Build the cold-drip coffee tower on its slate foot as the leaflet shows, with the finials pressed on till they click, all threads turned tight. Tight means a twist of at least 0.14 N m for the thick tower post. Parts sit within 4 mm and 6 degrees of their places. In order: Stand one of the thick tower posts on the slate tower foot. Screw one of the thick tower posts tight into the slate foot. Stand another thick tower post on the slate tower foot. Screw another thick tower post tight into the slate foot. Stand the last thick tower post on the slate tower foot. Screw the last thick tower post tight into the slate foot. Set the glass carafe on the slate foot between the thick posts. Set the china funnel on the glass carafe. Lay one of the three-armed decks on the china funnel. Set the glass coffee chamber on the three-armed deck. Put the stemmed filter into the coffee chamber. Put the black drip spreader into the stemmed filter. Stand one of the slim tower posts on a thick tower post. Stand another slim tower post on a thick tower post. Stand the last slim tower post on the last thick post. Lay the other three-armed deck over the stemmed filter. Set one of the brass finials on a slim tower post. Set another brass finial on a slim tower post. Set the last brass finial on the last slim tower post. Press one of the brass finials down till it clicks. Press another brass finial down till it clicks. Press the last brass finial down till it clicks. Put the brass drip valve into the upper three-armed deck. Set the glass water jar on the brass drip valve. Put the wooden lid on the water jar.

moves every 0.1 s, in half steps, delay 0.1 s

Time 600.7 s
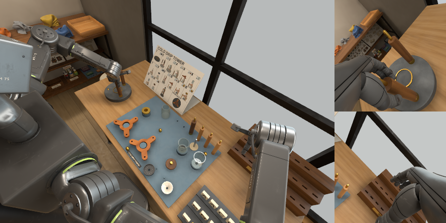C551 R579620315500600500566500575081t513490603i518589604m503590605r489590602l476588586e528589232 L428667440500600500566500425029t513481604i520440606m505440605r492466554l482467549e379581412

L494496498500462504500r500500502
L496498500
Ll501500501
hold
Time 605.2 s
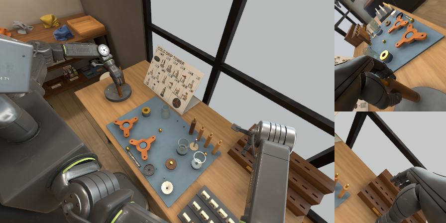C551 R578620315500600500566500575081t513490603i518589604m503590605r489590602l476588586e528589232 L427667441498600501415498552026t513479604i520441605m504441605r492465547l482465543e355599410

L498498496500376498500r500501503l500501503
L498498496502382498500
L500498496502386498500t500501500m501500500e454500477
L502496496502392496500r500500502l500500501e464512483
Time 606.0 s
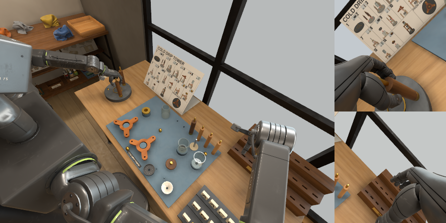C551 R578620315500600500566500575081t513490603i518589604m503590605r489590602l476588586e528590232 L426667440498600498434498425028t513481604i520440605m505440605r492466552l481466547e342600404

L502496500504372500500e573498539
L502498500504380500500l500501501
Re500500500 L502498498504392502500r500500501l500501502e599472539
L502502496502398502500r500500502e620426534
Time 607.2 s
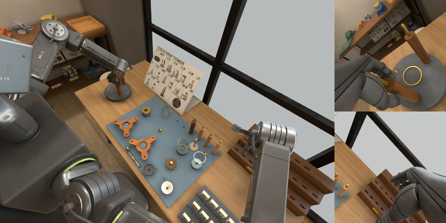C551 R578620315500600500566500575081t513490603i518589604m503590605r489590602l476588586e528590232 L427667440499600500580501439028t513481604i519440605m505440605r492466555l482467550e387578411

hold
Lt500497500i501504500m500503500
L498500500500502500500t500496500i501505500m500505500
L498500500500506500500i500505500
L498500498500512500500t500497500i500501500m500504500
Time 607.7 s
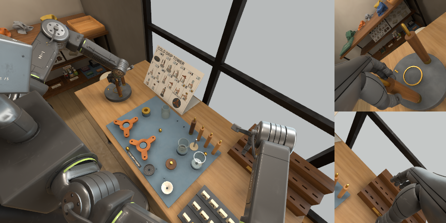C551 R578620315500600500566500575081t513490603i518589604m503590605r489590602l476588586e528590232 L427667440499600500579501439023t513478604i520443605m505443605r492466556l482467550e387578411

L498500498500530500500i499502499m500501499
L498500498498550500500t500490497i499506498m500505498r500500498l501500498
L498500498498578500500t501484495i499510497m499508497e438500501
L498500498498604498500t500487496i499508498m500506498r500500497e404514501
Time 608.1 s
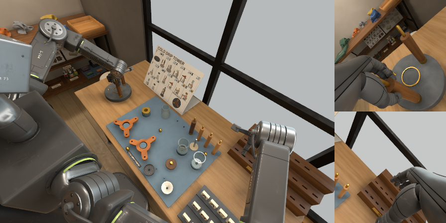C551 R578620315500600500566500575081t513490603i518589604m503590605r489590602l476588586e528590232 L427667440499600500560501420019t513476604i520444605m505445605r492466554l482467549e382577411

L498500498498620498500t501486496i499509498m500507498l501500498e368538498
L498500496498626498500t501485495m500508497r500500498e350568490
L498500496500628498500t502483494i498511497r500500498l501500498e348588478
L498500498500628498500m500509497r500500498l500500498e358592466
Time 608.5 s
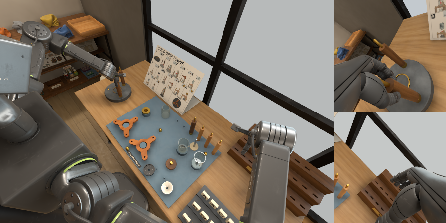C551 R578619315500600500566500575081t513490603i518589604m503590605r489590602l476588586e528590232 L427667440498600499490499401019t512475604i520444605m505444605r492466552l483467547e359586410

L496500498500628498500r500500498l500500498e381582460
L494500498500628498500i499511497r500500498l500500498
L494500498500622498500
L496500500498614498500t502484495m500510496r500499498l500499499e480514490
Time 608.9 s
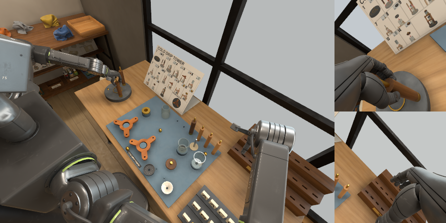C551 R578620315500600500566500575081t513490603i518589604m503590605r489590602l476588586e528590232 L427667440497600500423498436019t512475603i520444605m505444605r492466550l482467545e342597404

L496500500498608498500
L496500500498608498500
L498500500498612496500
L498500500496620496500r499499499l500499499
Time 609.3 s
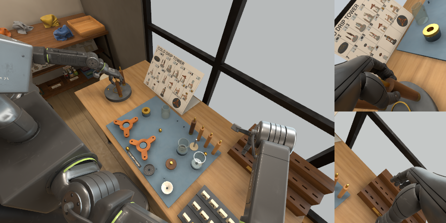C551 R578620315500600500566500575081t513490603i518589604m503590605r489590602l476588586e528590232 L427667441497600501400497496019t513475604i520444605m506444605r492465548l482466544e344598405

L500498500496626498500
L500500498496628498500
L500498498496620498500e605508537
L500500498496602500500
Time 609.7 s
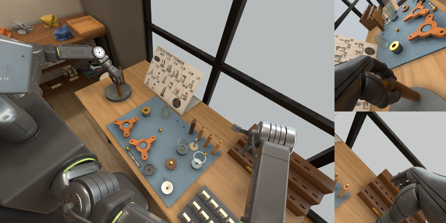C551 R578620315500600500566500575081t513490603i518589604m503590605r489590602l476588586e528590232 L427667441499600501419498558019t513475604i520444605m506444605r491464548l482465543e358601411

Re502500504 L500500496496584500500e594480523
Re502500504 L498500498498560502500e580464515
Li498509497m499508497r500499499
hold
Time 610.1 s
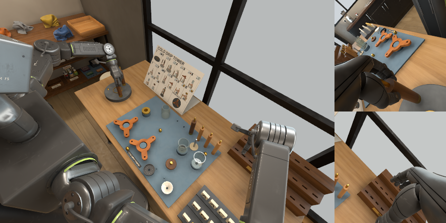C551 R578620315500600500566500575081t513490603i518589604m503590605r489590602l476588586e528590232 L427667441500600500455500589019t512476604i520445605m506445604r491464547l482465543e371597414

L498498500500502500500
hold
hold
L498498498
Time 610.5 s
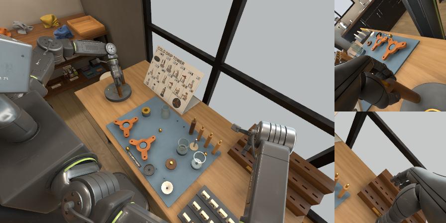C551 R578620315500600500566500575081t513490603i518589604m503590605r489590602l476588586e528590232 L427667441499600500457500590019t512476604i520445605m505445604r491464547l482465543e372597414

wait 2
L498498498500498500500t501491498i500505499m500504499
L498498498500492500500t500499500i500500501m500501500
L498498498500476500500t500501500i500499500m500499500
L498500498500456500500t500501500i499498500m500498500
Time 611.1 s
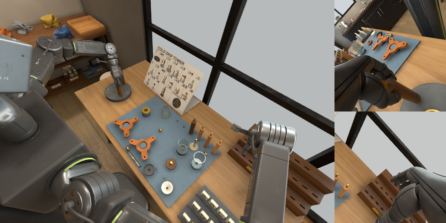C551 R578620315500600500566500575081t513490603i518589604m503590605r489590602l476588586e528590232 L427667441499600500453500588021t512478604i520444606m505444605r491464547l482465543e371596414

L496500498502424500500t500502499i500498499m500498499e428506487
L496500498502396500500t500502500i500497500m500497500
L496498498502376500500m500498500
L496496498502370498500e395504461
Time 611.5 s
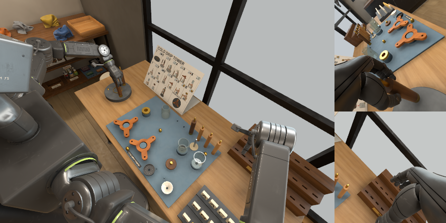C551 R578620315500600500566500575081t513490603i518589604m503590605r489590602l476588586e528590232 L427667441497600500414497551026t512480604i520441605m505441605r491464547l482465543e356597410

L498496496502374498500t501501500r500500501l500502502
L498496496502380496500e432506467
Re500492502 L502496496502388496500e452508475
L502498496502392496500r500500501
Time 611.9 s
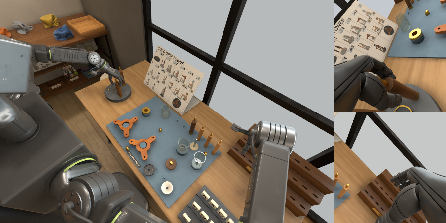C551 R578620315500600500566501575081t513490603i518589604m503590605r489590602l476588586e528590232 L426667440497600499402497479028t513481604i520440606m505440605r491464548l482467545e343597404

L502498496504392498500r500500501l501499501
L500498498504384498500r500500501
L502496500506374498500r500500501
L502496502506368498500r500501501
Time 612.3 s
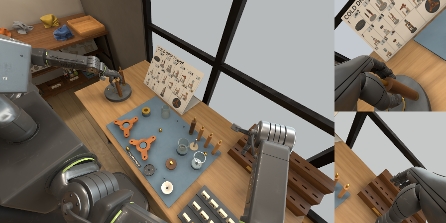C551 R578620315500600500566500575081t513490603i518589604m503590605r489590602l476588586e528589232 L427667440498600498438497422028t513481604i520440606m505440605r491464549l482466545e343598404

L502496502506368500500
Re500498502 L502498500504374500500r500501501l500500501e597492541
L502500496502382502500r500502503l500501502e619448538
L502500498502382504500m501499501r500501504l500501503e648402530
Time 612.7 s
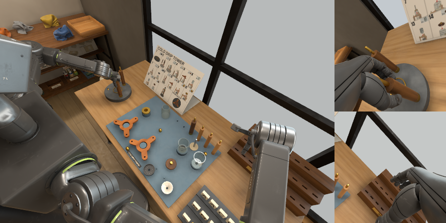C551 R578620315500600500566500575081t513490603i518589604m503590605r489590602l476588586e528589232 L428668440501600498517498401028t513481604i520440606m505440605r492466552l482467547e358597411

L496496502502376506500e670384514
L494492504504378506500r500500502e662400498
L494490502504386504500e638434488
L498490502504418504500l500500501e596462487
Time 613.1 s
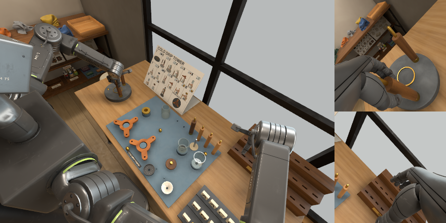C551 R578620315500600500566500575081t513490603i518589604m503590605r489590602l476588586e528589232 L427667440500600500577500436028t513481604i520440606m506440606r492466554l482467549e383580412

Lr500500501e554484491
L498496500500484502500
hold
hold
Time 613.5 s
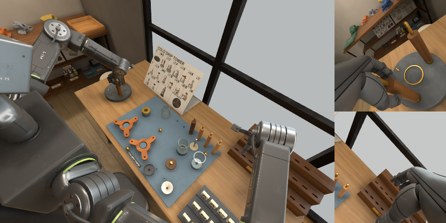C551 R578620315500600500566500575081t513490603i518589604m503590605r489590602l476588586e528589232 L427667440499600500584501446028t513481604i520440606m506440606r492466555l482467550e390578411

Li500502500m500502500
Lt500496501i500506500m500506500
hold
Lt500496500i500501499m500506499
Lt500495499i500500499m500500499
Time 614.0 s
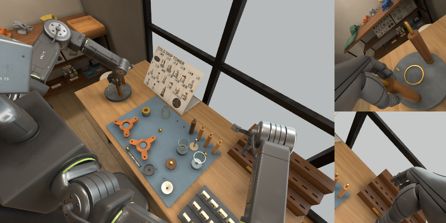C551 R578620315500600500566500575081t513490603i518589604m503590605r489590602l476588586e528589232 L427667440499600500584501446022t513478605i520443606m506444606r492466555l482467550e390578411

Lt500497499i500504499m500503499
Lt501488496i499510498m499507497r500500499l501500499
Lt502480494i498514497m499512496r500500497l501500498
Lt502475490i498515495m499514494
L498498498500514500500t503475490i498515495m500514494l501500498
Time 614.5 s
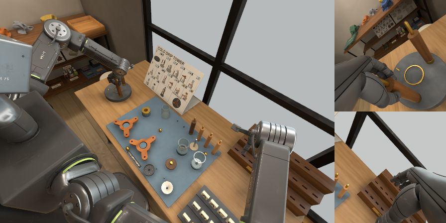C551 R578620315500600500566500575081t513490603i518589604m503590605r489590602l476588586e528589232 L427667440499600500584501446018t513476604i520445605m505445605r492466553l482467548e390578411

L498498498500536500500t503475490r500500498l501500498
L498498498500568500500r500500498e454498503
L498498500500596500500r500500498l500500498e422506505
L498498498498616500500e394518503
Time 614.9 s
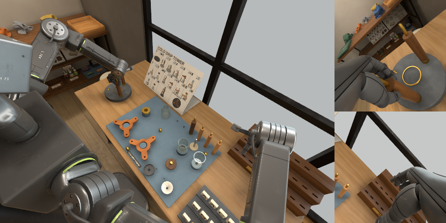C551 R578620315500600500566500575081t513490603i518589604m503590605r489590602l476588586e528589232 L427667440499600500567501426018t513475604i521445605m506445605r492466551l483467546e383577411

L498500498498624498500r500500498l500500498e366538498
L498500496498626498500e352570490
L498500496498626498500e344586476
L498500498500626498500r500499498l500499499e362590466
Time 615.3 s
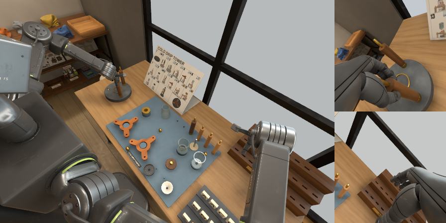C551 R578619315500600500566500575081t513490603i518589604m503590605r489590602l476588586e528589232 L427667440499600499490499401018t512475604i521445605m506445605r492466549l482467544e358587410

L498500498500626498500e383576460
L496500498500624498500e418558465
L496500498498618498500
L496500498498608498500
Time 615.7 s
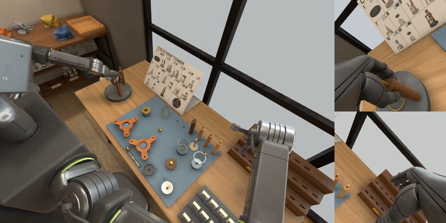C551 R578619315500600500566500575081t513490603i518589604m503590605r489590602l476588586e528589232 L427667440497600500431498428018t512475604i521445605m506444605r492465548l482466543e342597404

L498498500500594496500
L498498498500578496500
L498498498498566496500t505475490r499499499l500499500
L500498498498558498500
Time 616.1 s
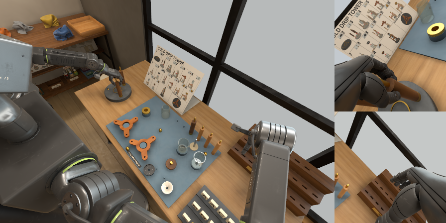C551 R578620315500600500566500575081t513490603i518589604m503590605r489590602l476588586e528589232 L427667441499600501402499480018t513475604i521445605m506445605r492465547l482466543e342598404

L500498498498554500500
L498498496498550500500
L498498496498546500500
L498498496498542500500
